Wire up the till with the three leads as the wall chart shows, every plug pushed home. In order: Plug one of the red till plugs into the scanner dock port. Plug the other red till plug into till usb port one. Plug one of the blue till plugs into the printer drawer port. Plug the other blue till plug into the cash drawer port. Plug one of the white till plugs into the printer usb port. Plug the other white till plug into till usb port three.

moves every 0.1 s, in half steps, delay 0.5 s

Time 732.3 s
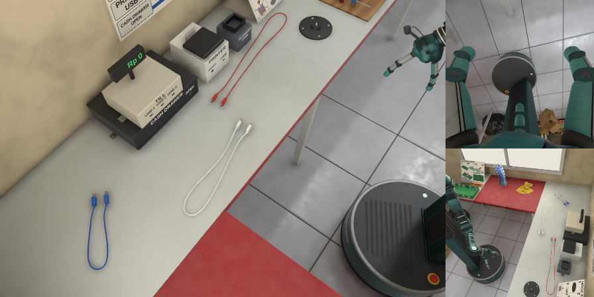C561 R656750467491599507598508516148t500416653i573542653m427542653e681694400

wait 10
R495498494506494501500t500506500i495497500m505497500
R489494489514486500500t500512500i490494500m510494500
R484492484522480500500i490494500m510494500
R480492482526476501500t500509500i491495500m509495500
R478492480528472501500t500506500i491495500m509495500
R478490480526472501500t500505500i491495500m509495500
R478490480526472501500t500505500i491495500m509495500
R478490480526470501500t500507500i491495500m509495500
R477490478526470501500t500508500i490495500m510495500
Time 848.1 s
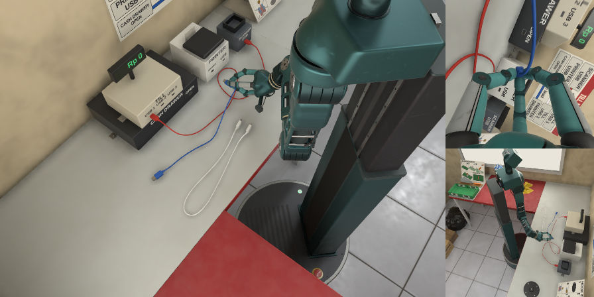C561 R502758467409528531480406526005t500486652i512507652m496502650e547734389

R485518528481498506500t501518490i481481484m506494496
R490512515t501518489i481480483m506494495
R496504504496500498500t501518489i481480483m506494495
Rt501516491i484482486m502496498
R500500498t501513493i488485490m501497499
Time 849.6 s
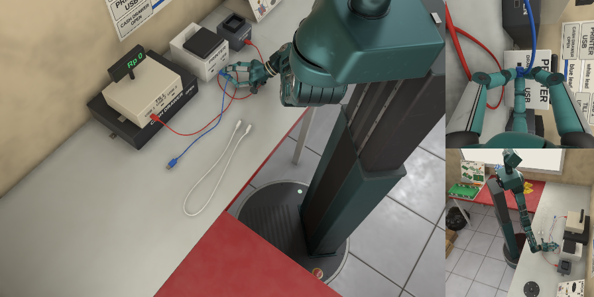C561 R496768486403515521500418557005t500486651i512507652m496503651e549721423

hold
R498500502500500502500
R496498504
R494498505
R494500505
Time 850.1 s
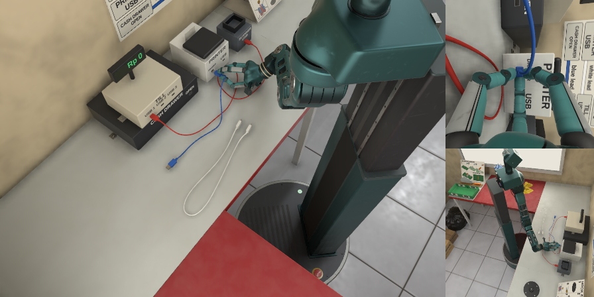C561 R492768486404515522500418557005t500486652i512507652m496502650e547721422

R494500505
R494498505t500512494i484491491m511494493
Rt500514493i482490489m513493491
Rt500516492i480488487m515492490
Rt500516491i479488486m515491488
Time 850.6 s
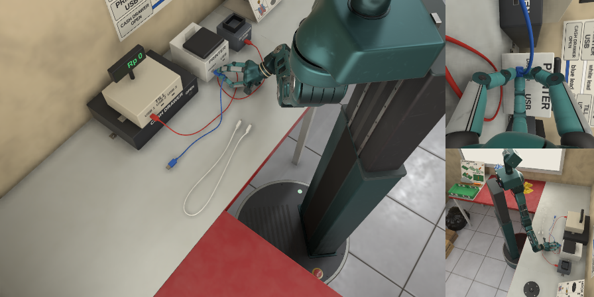C561 R492768487403514522501418557005t500486652i512507652m496502650e547720423

Rm515491489
hold
R496500500
R494502503498500496500
R492504503495500494500
R492506503495500493500
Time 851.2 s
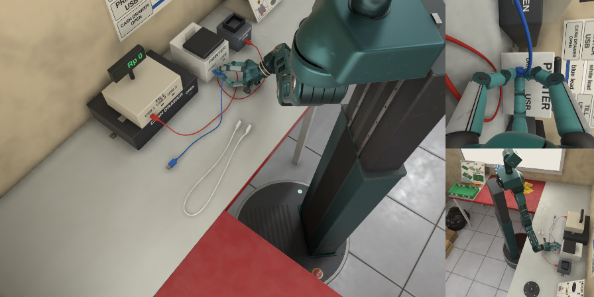C561 R491768488403514522501418557004t500486652i512507652m497502649e547720424

R492508503495500493500
R492508503495500494500
R492508501495500494500
R490508501495500494500
R490510501495500493500
R492510501495500493500
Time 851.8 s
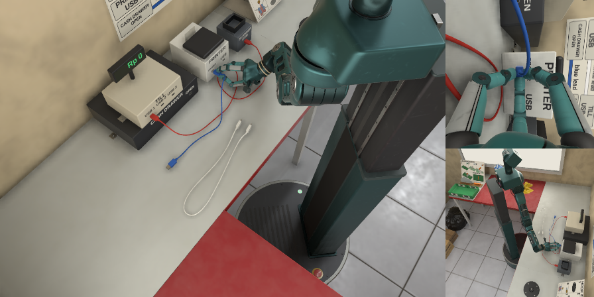C561 R491769488404518522499419559004t500486652i511507652m497502649e546719425

R492510501495500493500
hold
hold
Rt500517491m513492491
hold
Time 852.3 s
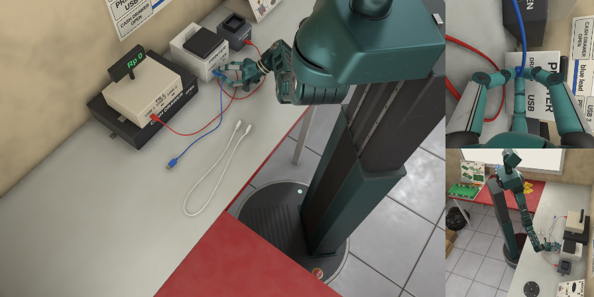C561 R491769488405522521495421561004t500485652i512507651m498501649e546719426

Rt500519489i477486484m515491488
R492510503t500521488i476485483m517490487
R493508507i475484482m517490486
R489508507i475484482
R487508508i475484482
R485508506500502498500i475484482
R483508508i475484482
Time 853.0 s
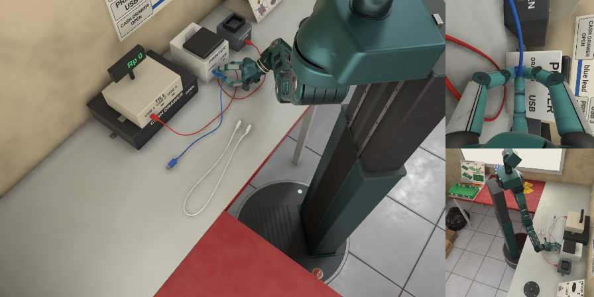C561 R491770488405524521494422563004t500485652i512507652m498501649e545718426

R481508508i475484482m515491488
R481508508i475483482
R481508506i475483482m514492490
Rm516491487
hold
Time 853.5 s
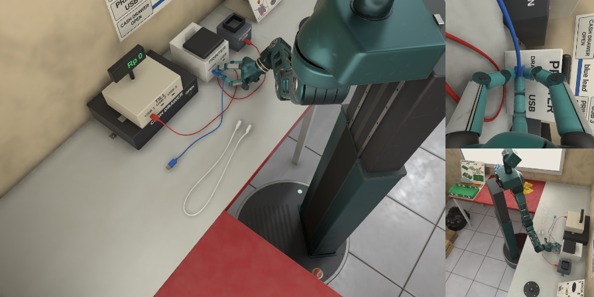C561 R490770489405524521494422562003t500486652i512507652m499501648e545717428

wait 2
R480506504
R480504504
R478504504
hold
R482502502
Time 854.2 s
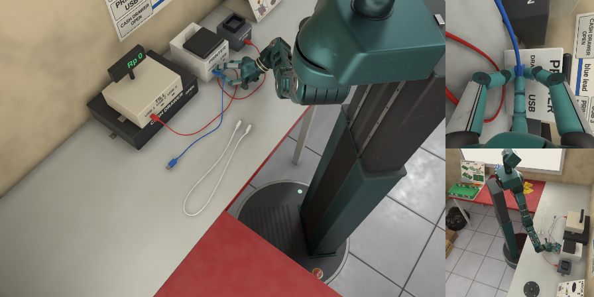C561 R490770490405524521494422562003t500486652i512507652m500500647e545716429

hold
R482504502
hold
hold
R490500501500500500500
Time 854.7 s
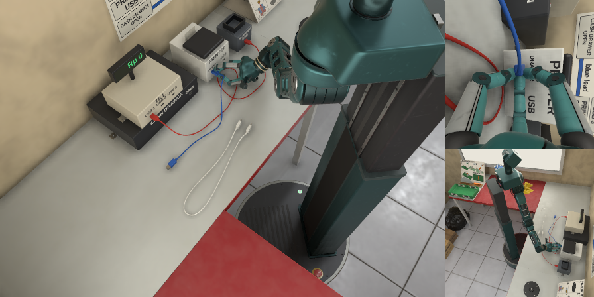C561 R489770490405524521494422563003t500486652i512507652m501500647e544717428

R498496500t500515492i480488487m511493491
R498496500t500505497i493496496m504498497
Rt500499500i501500500m499500500
R498496500t500499500i501501500m499501500
Rt500499500i502501500m498501500
Rt500499499i502501500m497501500
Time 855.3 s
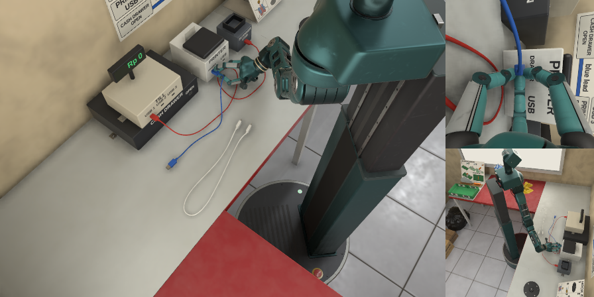C561 R489770490405524521494422563003t500486652i512507652m501500647e544717428

Rt500498499i503502500m496502500
Rt500498499i502501500
hold
hold
R502500500
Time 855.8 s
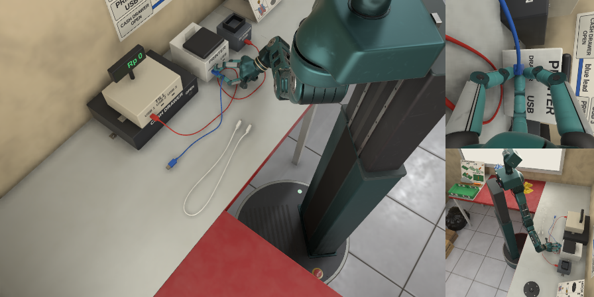C561 R489769490405524521494422563006t500483652i513508652m500500646e545717428

R508500499
R516496498
R526492499
R536486500
R548478499
R552476498t500501500i501500500m492504503
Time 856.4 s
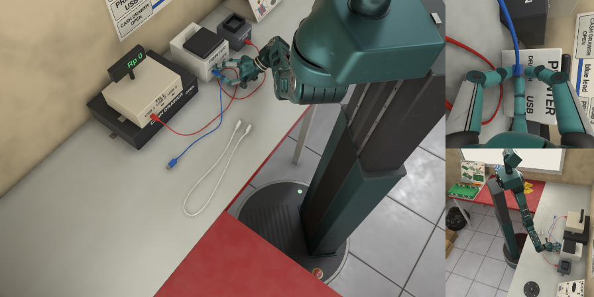C561 R489769490405524521494422563012t500480652i516509652m496502646e545717428

R536484498t500501501m490506505
Ri501501501m489506505
Rt500500501
Rm496503501
R500496498t500497500i502501500m495503501
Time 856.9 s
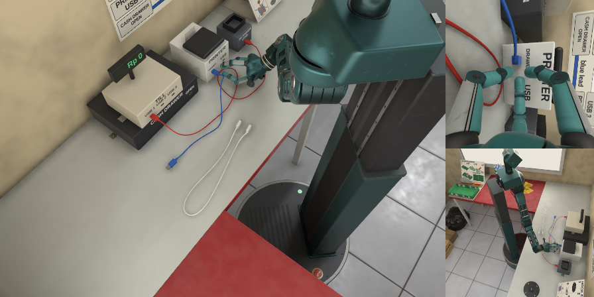C561 R497766490405525521494422563012t500480651i516509652m496502646e548718426

R505478487t500495500i504502500m494503501
R507460475502500500500
R502462466516496500500
R494476460528492499500
R487486457534488498500
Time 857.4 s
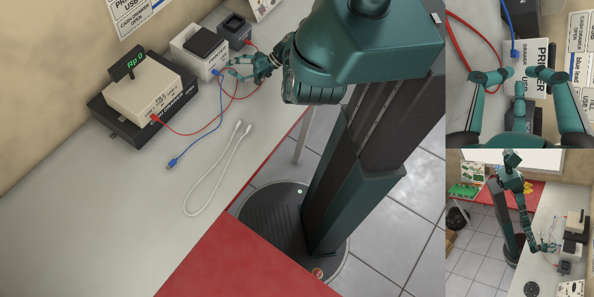C561 R501764490405525521494422563021t500480652i517510653m485509652e550719425

R485488453536486498500
R480492450536484498500
R478496446534482496500
R475496442532480496500
R475498442530478497500
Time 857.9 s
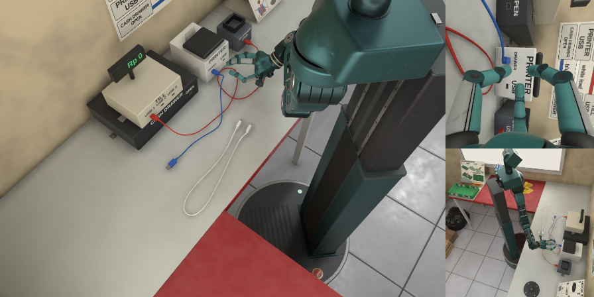C561 R502757483405523521492416554032t500476653i521512653m479512653e550725415

R473498443530476497500
R473498443530476495500
R475498442530476495500
R476498444528476497500
R476498444528476497500
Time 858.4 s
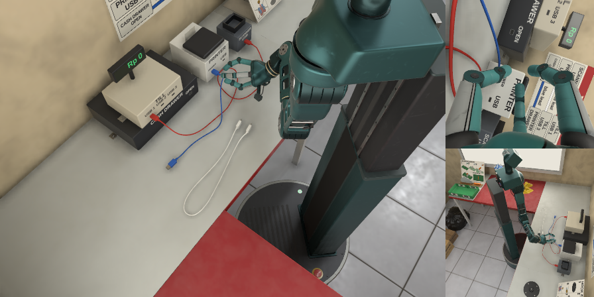C561 R497755471403521515483405527032t500476653i521512653m479512653e547731400

R476498444528474495500
R476498446526472495500
R476498448526472497500
R476498448526472497500
R476498450524472497500
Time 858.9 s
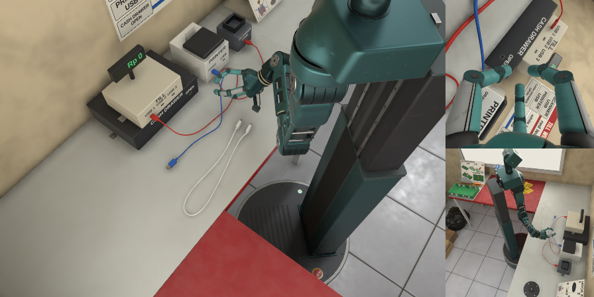C561 R490754454403524498476403493032t500476653i521512653m479512653e546734389

R476498452524472497500
R476498452524472497500
R478498452524472497500
R478498452524472497500
R479496454522470500500
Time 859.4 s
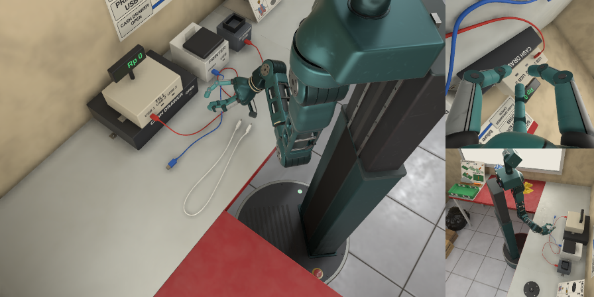C561 R483754440407530481478409464032t500476653i521512653m479512653e545735381

R479498456522470500500
R479498456522470500500
R479498456522470500500
R479496456522470500500
R479498456522470501500
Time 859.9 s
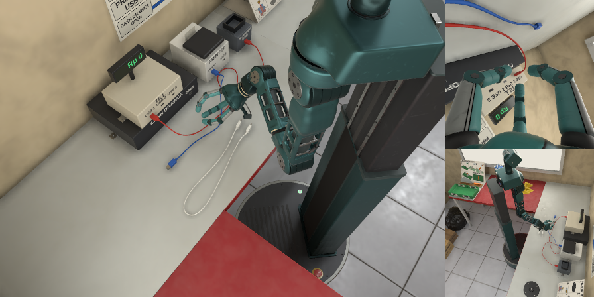C561 R478754428414538467486419442032t500476653i521512653m479512653e546735376

R479498458522470501500
R479498458520470502500
R479498458520468502500
R477498458521468504500
R477498460521468504500
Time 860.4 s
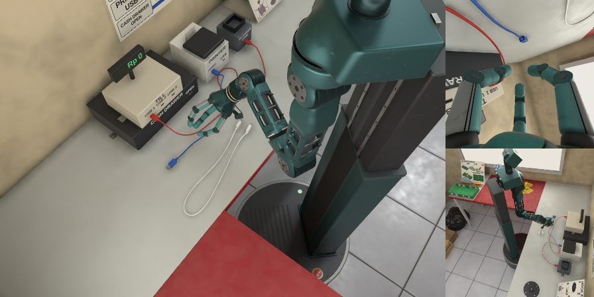C561 R472754415425548453504433426032t500475653i521512653m479512653e547735375

R478500462520470502500
R474506469516476502500
R475510477510484501500
R485508488504492500500
hold
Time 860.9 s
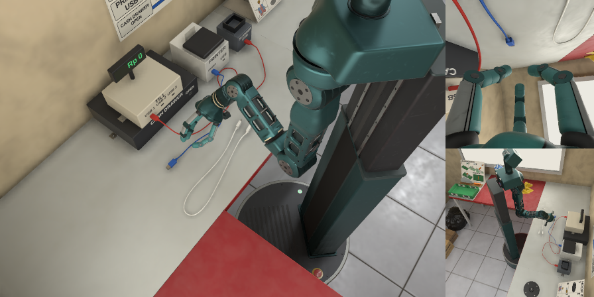C561 R466753403441558444530451418032t500476653i521512653m479512653e547735375

hold
hold
hold
R495520489500502502500
R488540479
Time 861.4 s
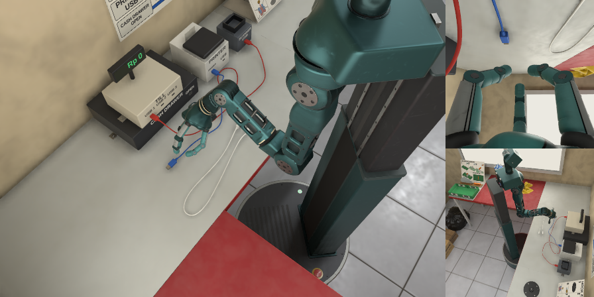C561 R461755395452565441546462420032t500476653i521512653m479512653e545735377

R484552480498502502500
R483554490
R480546500
R479532508
R478520515
R480514516
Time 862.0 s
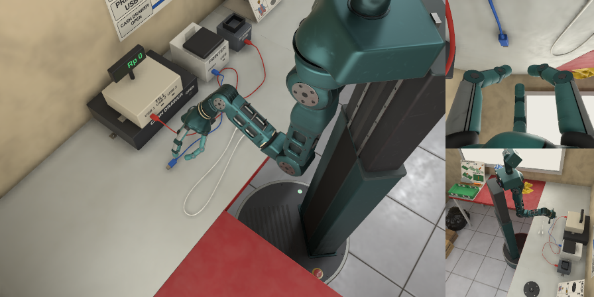C561 R459759393451564442546462420032t500475653i521512653m479512653e547735375

R483514514
R487516510
R493518507
R496518504
R500514502
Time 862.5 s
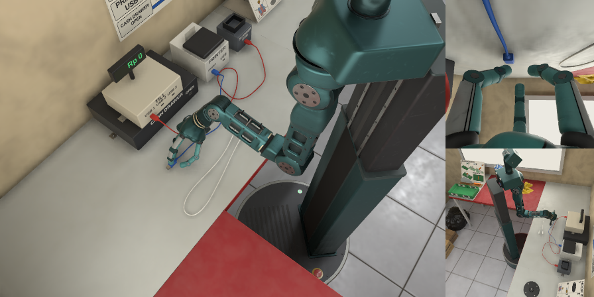C561 R454769394450564441546461420032t500475653i521512653m479512653e545735376

R500510500
hold
R502506498
Rt500502501i497499500m503498500
R502506498t500504501i496497500m505497500
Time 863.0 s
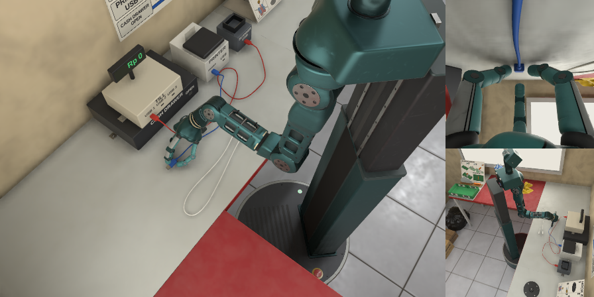C561 R451773396450564441545461420032t500475653i521512653m479512653e542735378

hold
R502504498500500498500t500504500i496498500m505497500
Rt500505500i496498500m505497500
Rt500500501i498499500m505497500
Rt500499500i500500499m505497500
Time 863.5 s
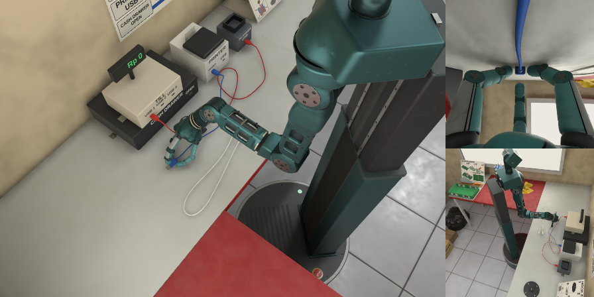C561 R451775396449564442545462419028t500478652i519511652m480512653e542735378

Rm505497500
Rm505497500
Rm505497499
Ri501500500m506497499
Rm505497499
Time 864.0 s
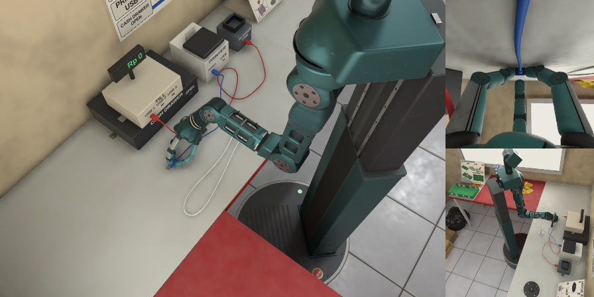C561 R451775396450564442545462419017t500483653i516509653m487508653e542735378

Rm504497500
Rt500503499i496498499m504498498
Rt500510496i487493494m513493491
Rt500509496i489494495m510494492
Rt500507497i491495496m509495494
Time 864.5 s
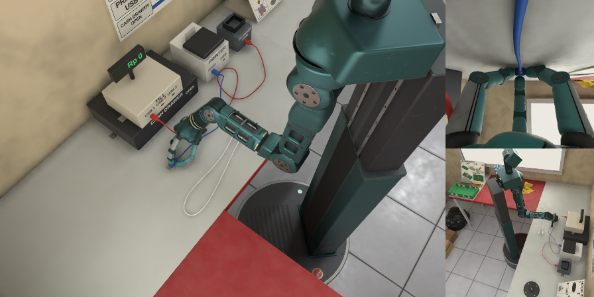C561 R451775396450564442545462419012t500483652i517510652m494503653e542735378

Rt500507497i491495496m510494494
Rt500508497i490494495m510494494
Rt500509496i488493494m511493492
Rt500510495i487493493m512493491
Rt500511495i486492493m514492491
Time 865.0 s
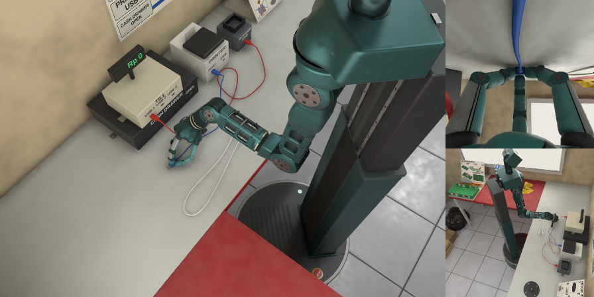C561 R451775396450564442545462419008t500484652i515509652m497502652e542735378

R500500500t500512494i485491492m514492490
R500496500t500513494i484491491m515491489
R504488496
R511478491t500514493i482490490m516491489
R518464484t500513494i484491491m512493492
R524454481
R526450483500502500500m512493491
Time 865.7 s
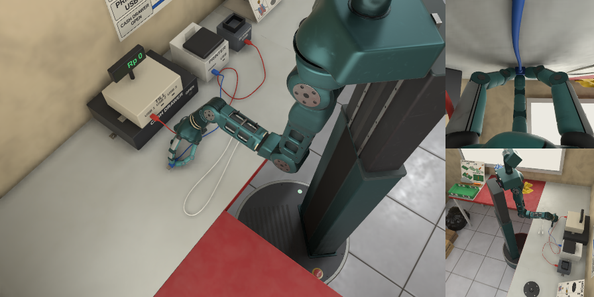C561 R451775396450564441545462419007t500484652i515509652m498501651e542735378

R527454491500506500500t500515492i482489489m514492489
R529470507498518496500t500517491i479488487m516491487
R528484519497530494500t500519490i477487485m518490485
R529496527497536494500t500516492i480489488m515491488
R532502531495536493500t500513493i484491491m511493491
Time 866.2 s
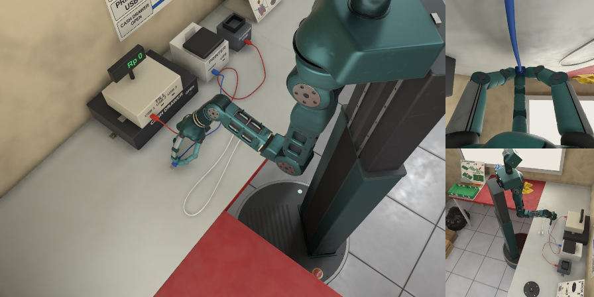C561 R455768393450564442545462419006t500485652i515509652m501499650e546735376

R530504535495536493500
R525504539495536494500t500514493i483490490m512493490
R521504544498536496500t500513494i484491491m511493492
R519504546498536496500
R520502548500536496500
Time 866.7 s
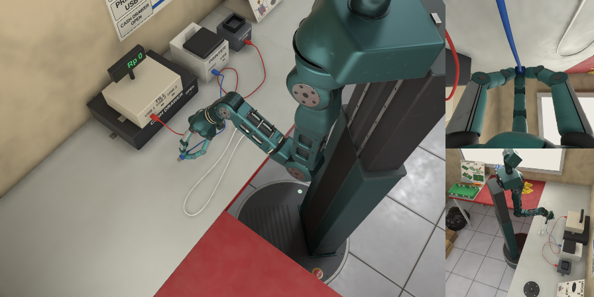C561 R463761397440565454524459412006t500485652i515508652m501499649e552735371

R518502550500538496500
R518502552500538496500
R516502555500536498500
R514500555500536500500
R514500555502538500500
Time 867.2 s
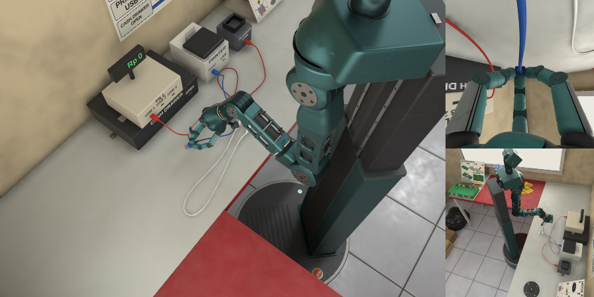C561 R469762408431567473492455411006t500484652i515509652m501499650e556734368

R513500557504538500500
R511500559504536500500
R507498562504536502500
R505498562506538501500
R503496560508538503500
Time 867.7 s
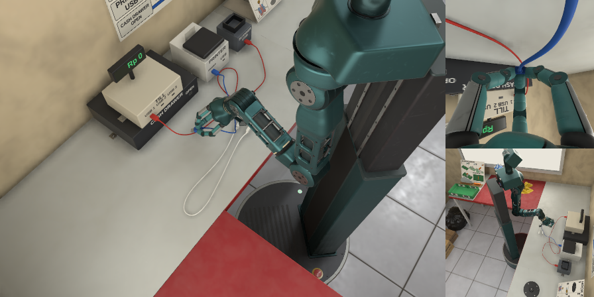C561 R473762423426568497462455419006t500484652i515509652m501499650e555734367

R501496560508536503500
R497498561508536503500
R494502557510534501500
R487510546508524501500
R482514532
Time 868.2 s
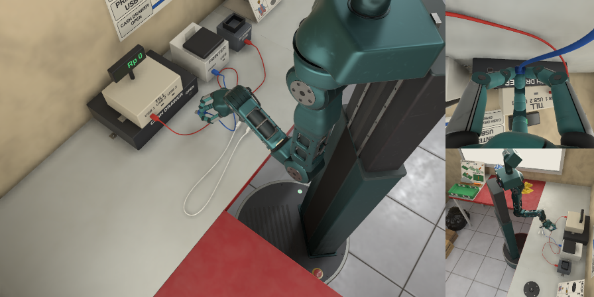C561 R476762440429566525437458434006t500484652i515509652m501499650e552735370

R488508517500504500500
hold
hold
R500500498
R500502500502500500500
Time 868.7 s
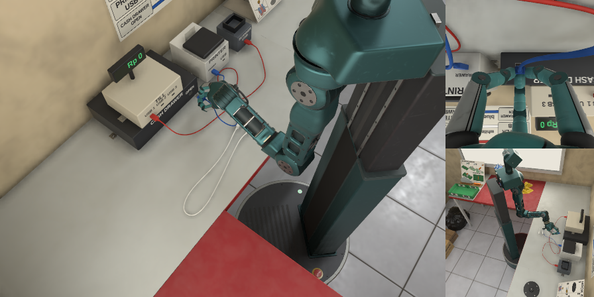C561 R474762455438562548423461450006t500484652i515509652m501499650e546735376

R496510502507500507500
R493518505514500515500
R493522505516502518500t500514492i483490490m512493490
R492518503516502516500
R491512505509500511500t500516491i481489488m514492488
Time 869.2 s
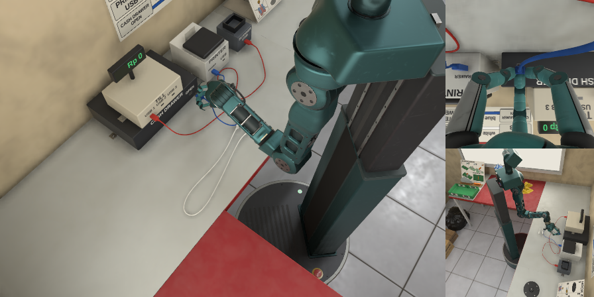C561 R473763456438562548422461451006t500484652i515509652m501499650e544735378

R491504507t500513493i484490491m511493492
R494500505i484490491
Ri484490491
Ri484490491
R500500500
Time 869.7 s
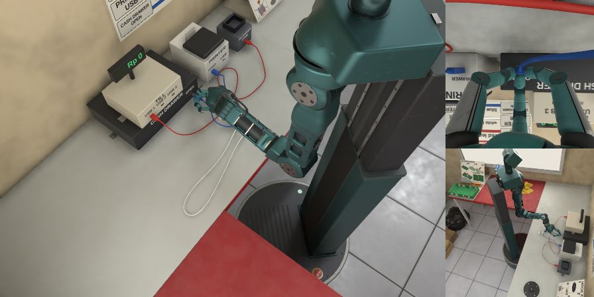C561 R471767458432548555427457447006t500485652i515509652m501499649e548735374

hold
R498500502502500502500
R496498504
R494500505
R494500505
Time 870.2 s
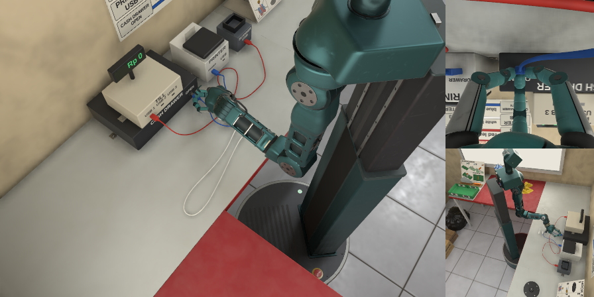C561 R470767458431547555427457447006t500485652i515509652m501499649e547735375

R494500505
R494500505t500514493i483490490m512493491
R493500505t500516492i481488488m514492489
R493502505t500518491i479487486m516491487
Rt500518490i478486485m517490486
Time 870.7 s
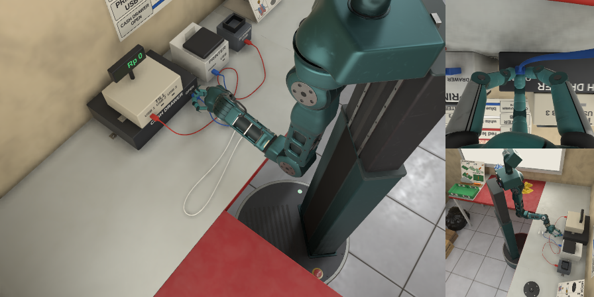C561 R469767459431546556428457446006t500485652i515509652m501499649e547735375

hold
hold
hold
R496500502t500519489i477486484m518490484
R494502503t500520489i476485484
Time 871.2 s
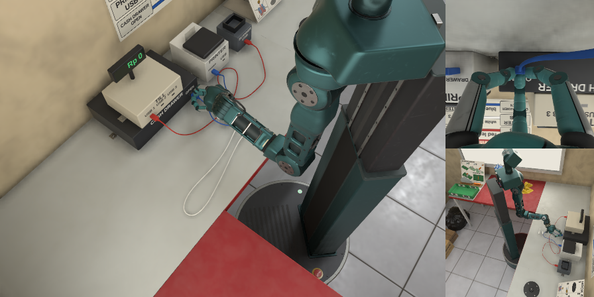C561 R469767460431547556428457446006t500485652i515508652m501499649e546735376

R493502505m519489484
R493504505i476485483
R491504507
R489504509
R487504510
R485504510
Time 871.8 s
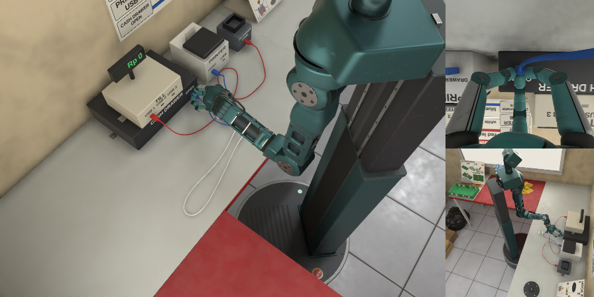C561 R468767460431546556428457446006t500485652i515508651m502499649e546735376

R483504512
R481506512
R485508512
R491512509t500517490i480488486m509495492
R493504507t500509495i490494494m497502503
